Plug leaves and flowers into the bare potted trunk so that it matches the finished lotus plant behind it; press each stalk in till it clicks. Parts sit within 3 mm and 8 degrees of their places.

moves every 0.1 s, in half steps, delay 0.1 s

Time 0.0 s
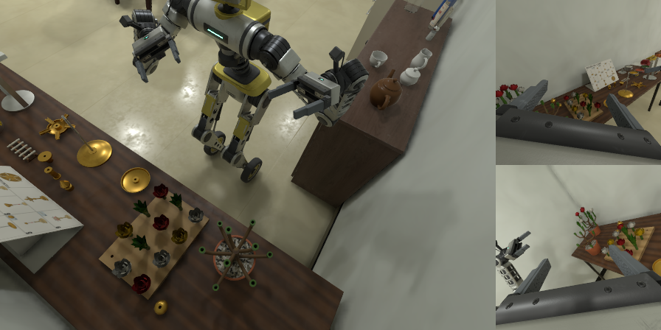C560 R445628401538514409415543471110e402684479 L529607353411510455461536585110e592667404

hold
R500494500 L500494500
R500482500e500482500 L500482500e500482500
R500466500e501466502 L500466500e500466500
R500452500e499454498 L500452500e502454499
R500450500e496450493 L500450500e503450496
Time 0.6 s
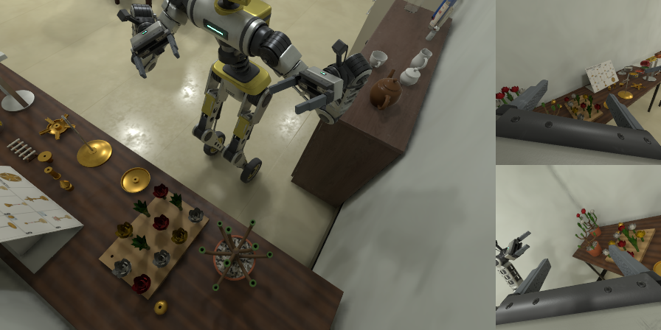C560 R445621401538514409415543471110e402677478 L529600353411510455461536585110e592660404

R500454500e497454495 L500454500e501454497
R500460500e500460500 L500460500e500460500
R500460500e501460502 L500460500e500460500
R500466500e503464505 L500466500e497464504
R500478500e506476511 L500478500e497476506
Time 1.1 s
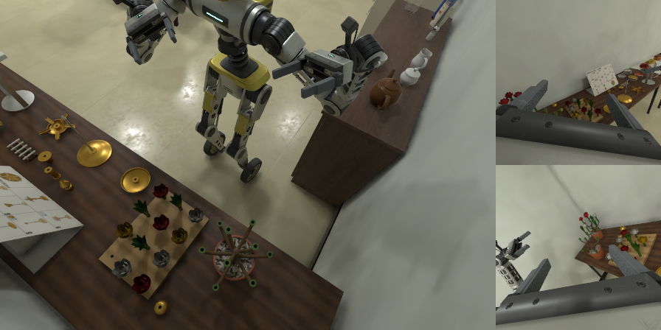C560 R445609401538514409415543471110e402665477 L529588353411510455461536585110e592649404

hold
R500500500
hold
hold
hold
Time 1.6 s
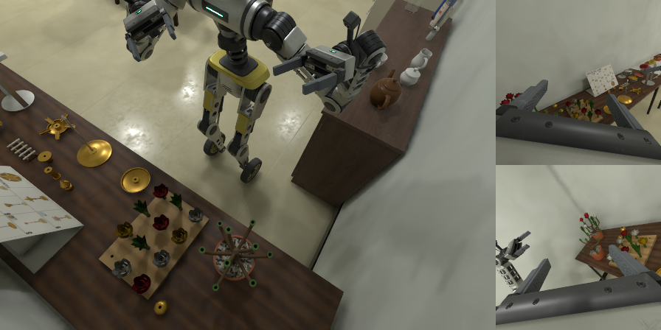C560 R445609401538514409415543471110e403664479 L529588353411510455461536585110e592648404

B501500502
L500500500 B503500509
B507500519
B511500530
L502500499 B515501540
B518501548
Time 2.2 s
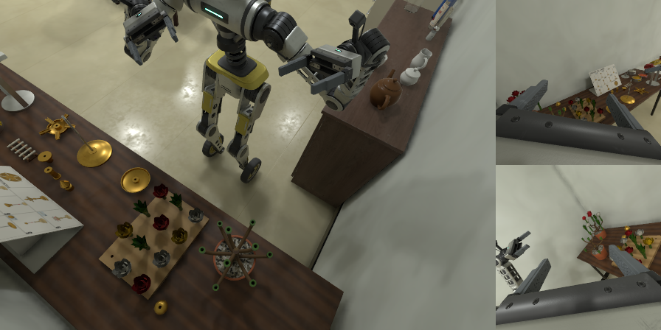C560 R448609395544514411417543465110e401664467 L536588353415510449455536582110e596648409

R502500499 B521501556
R502500499 B524501563
L500500500 B526502569
B527502574
R502500499 B528502578
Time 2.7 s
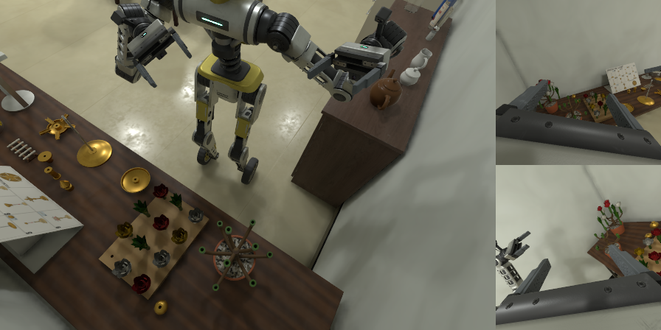C560 R463609375563514424427543447110e401664432 L558587354428510431438536569110e604648423

L501500502 B529502580
B530502580
B530502580
B529502578
B528502575
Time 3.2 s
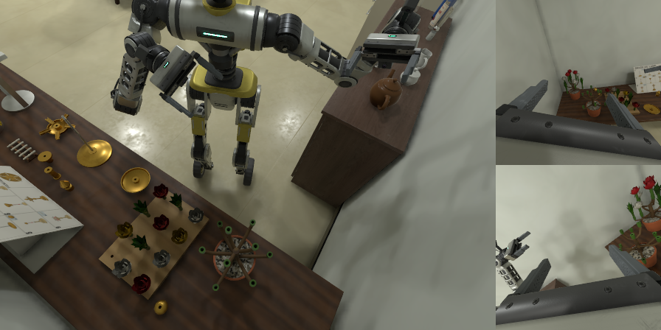C560 R489609355583514446446543428110e412664391 L586588364452510413420536548110e609648443

B526502571
B524502565
B522501558
L500500500 B519501550
L499500498 B515500542
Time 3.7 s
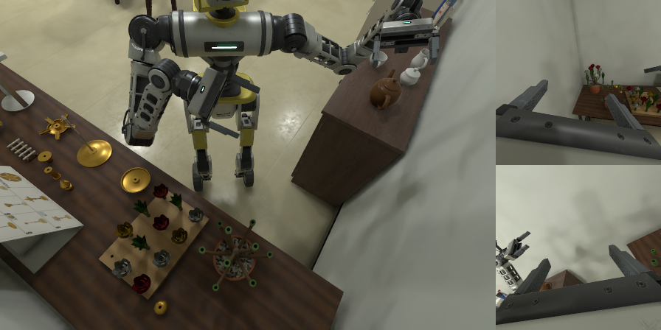C560 R514609346594514468465543417110e429664363 L605588377475510404411536527110e608648459

R498500501 B512500533
B508500523
L499500498 B505500513
R498500501 L499500498
hold
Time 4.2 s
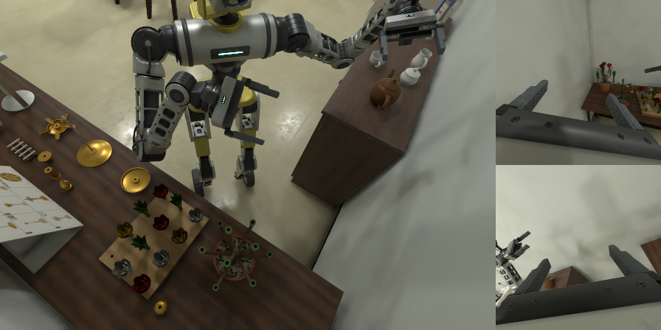C560 R524609344596514477473543414110e436664355 L612588383484510402409536518110e607648464

hold
hold
hold
R484514479500498504500
R468532458499494510500
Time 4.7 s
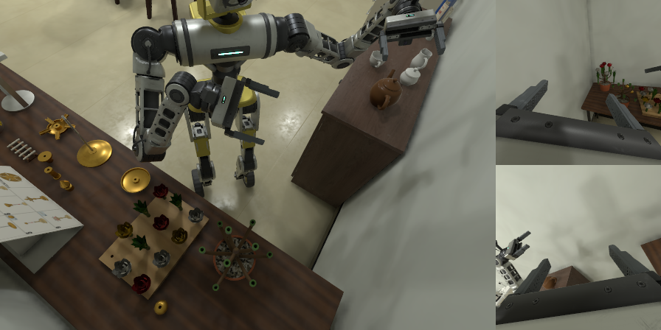C560 R522610342596515477473543414110e434665355 L612588383484510402409536519110e607648464

R457544439496492518500
R450550429493492524500
R438556434489494526500
R429560446489498526500
R421564457488502525500
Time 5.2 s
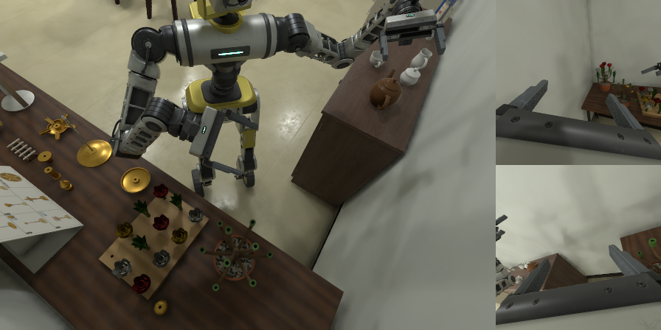C560 R507624326592534481470531410110e416662357 L612588383484510402409536519110e607648464

R417564466486504524500e433500537
R416566468487504526500e438500541
R418566467488504525500
R416566464491502525500
R416566464492500527460
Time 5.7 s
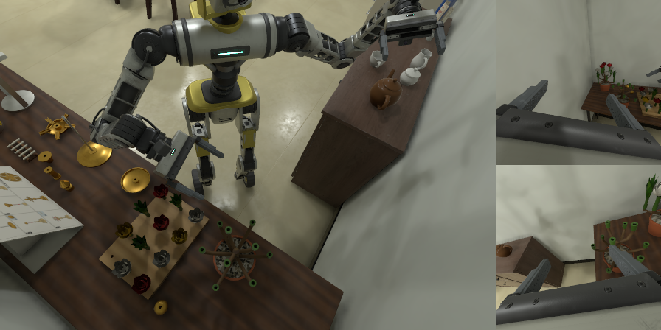C560 R484641316582551474463513408110e399660368 L612588383484510402409536519110e607648464

R417564461494502526460
R418564463496502525460
R416564464499504523483e469488526
R415564467501506522500e474490523
R415566467505508522500
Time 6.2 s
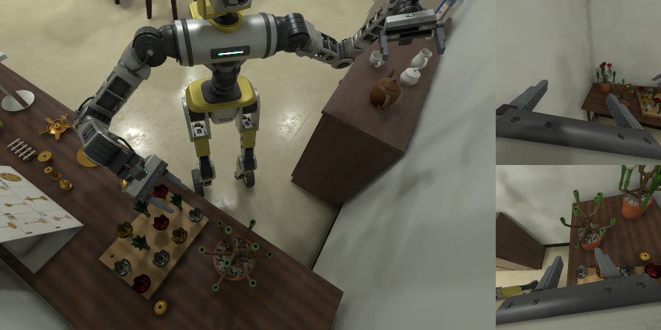C560 R462659306568567470459501409060e389657375 L612588383484510402409536519110e607648464

R415566467507510521500
R417564466509510520500
R417564466508510518500
R418564467510512518500
R422562470510512518500
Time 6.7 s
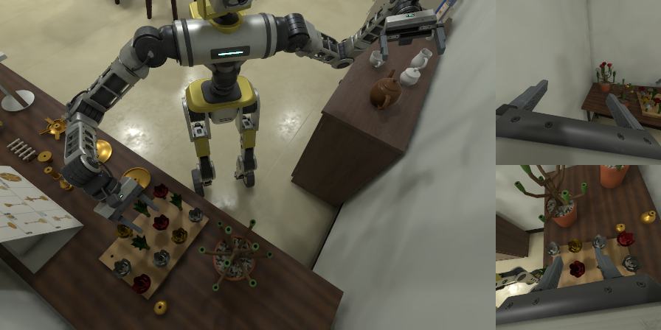C560 R439676297552580471450500413060e384653378 L612588383484510402409536519110e607648464

R434556472509510516500
R450550475508508514500
R472540483505504509500e513510491
R491530489502502504500
R501518493501502502500
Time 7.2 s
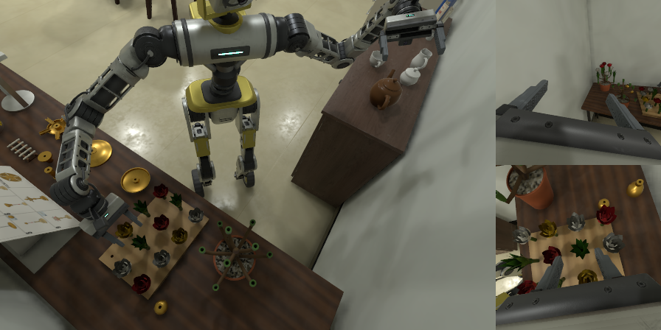C560 R428689292543586473446500416060e386654375 L612588383484510402409536519110e607648464

hold
hold
hold
R510516492
R519534485
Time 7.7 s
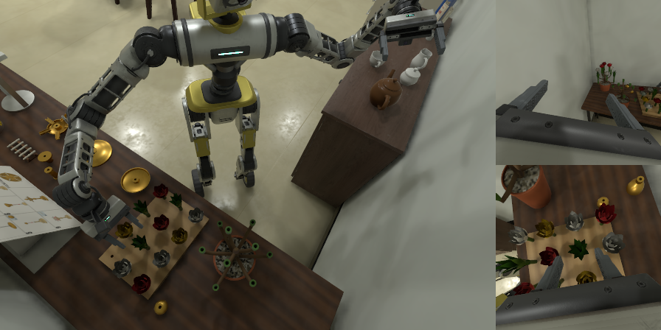C560 R429691291542587473445500416060e387654375 L611588383484510402409536519110e607648464

R523540483
R518536488500500500493
R511526491
R507516496
R504506498
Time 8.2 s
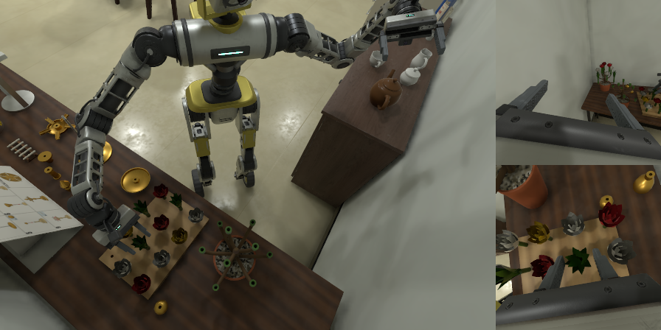C560 R433699288542587473445500416053e392658372 L612588383484510402409536519110e607648464

hold
hold
R500500500500500500475
hold
hold
hold
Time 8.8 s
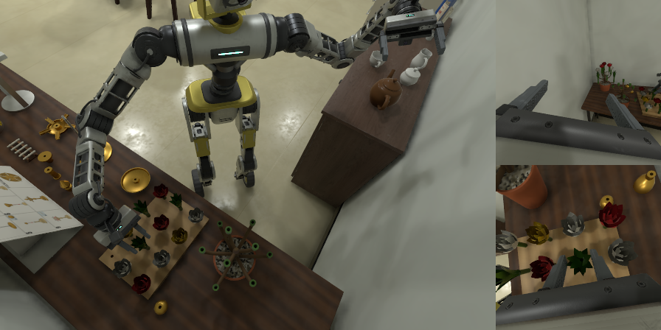C560 R433699288542587473445500416039e392658372 L612588383484510402409536519110e607648464

R500496500
R500476500
R504452500
R522430502500500500493
R542420506500500500504
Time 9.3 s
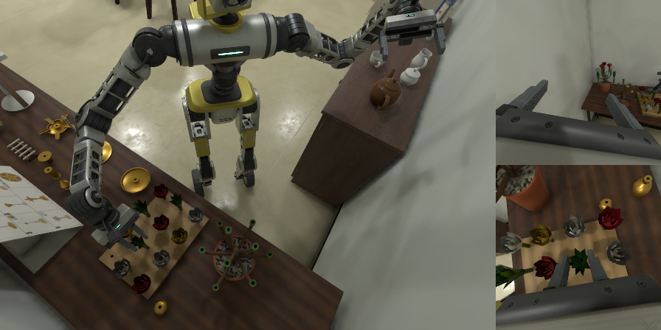C560 R434692288542587473445500417033e391655371 L611588383484510402409536519110e607648464

R562422509
R575428507e529498466
R583432505
R584434504
R585436501
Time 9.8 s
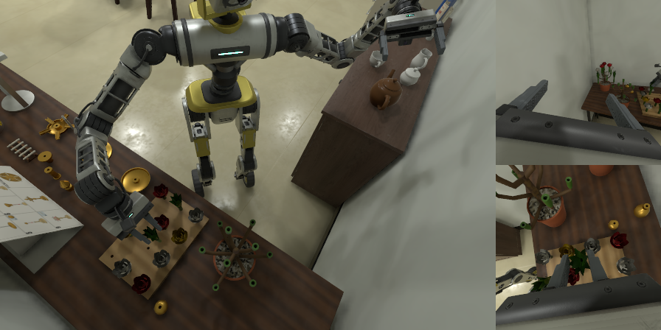C560 R452672289542587473445500417033e398653361 L612588383484510402409536518110e607648464

R589438499
R589440496
R589442492
R591446487e579478452
R592450481
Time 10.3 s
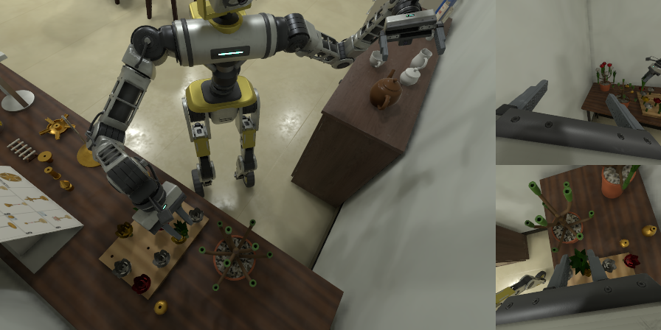C560 R476656288542587473445500416033e416648347 L612588383484510402409536518110e607648464

R594458471
R593466462
R591474454
R590482448
R591492445
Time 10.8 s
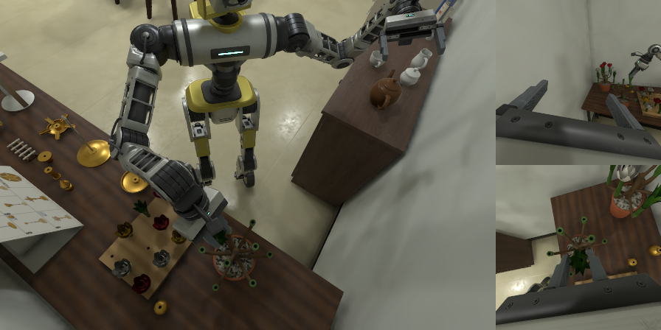C560 R501646279542587473445501416033e439635338 L612588383484510402409536518110e607648464

R590500448
R582510462
R573520478
R564532501
R559540520
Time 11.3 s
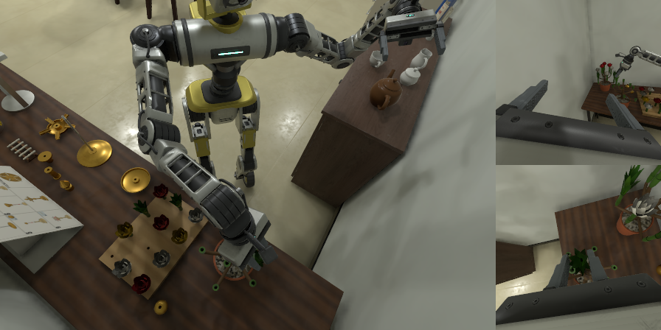C560 R523648269542587473445500416033e459625338 L612588383484510402409536518110e607648464

R547544536
R536542540e507548512
R522538531
R513528520
R505516509
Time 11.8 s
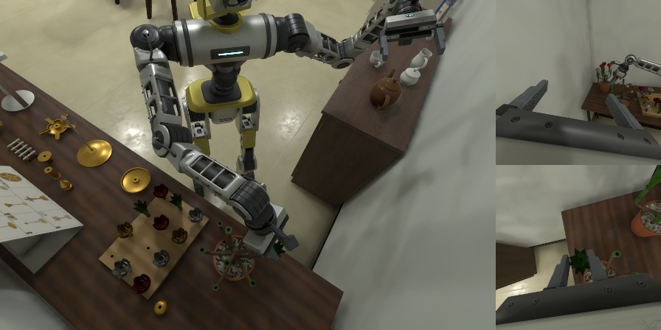C560 R534659278542587472445500417033e461634341 L612588383484510402409536519110e607648464

hold
hold
hold
R500512500
R500524500
R500528500
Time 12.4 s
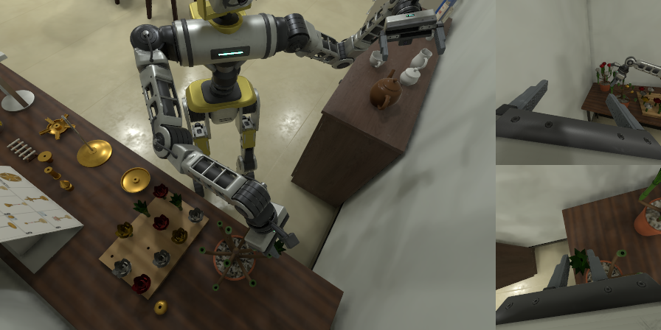C560 R534662278542587473445500416033e461636341 L612588383484510402409536519110e607648464

R500524500
R500522500
R500522500
R500522500
R498526501501500502490
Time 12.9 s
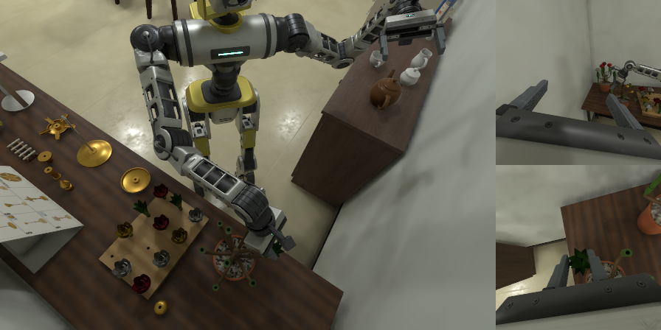C560 R534667278542586472445500416036e460638342 L611588383484510402409536519110e607648464

R498526501501500502490
hold
R497526499
hold
hold
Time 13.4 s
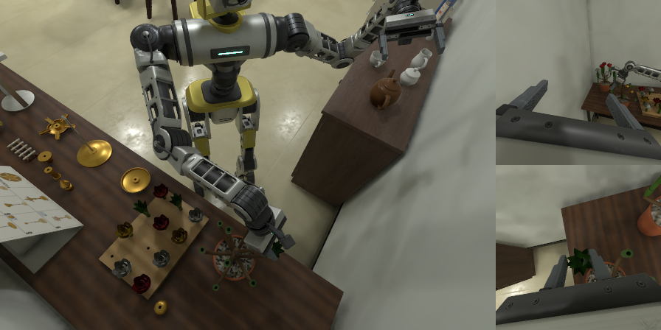C560 R534667278543586471445500416042e460639342 L611588383484510402409536518110e607648464

hold
R500514500503500501511
R500504500500500500517
R504492498
R499486503
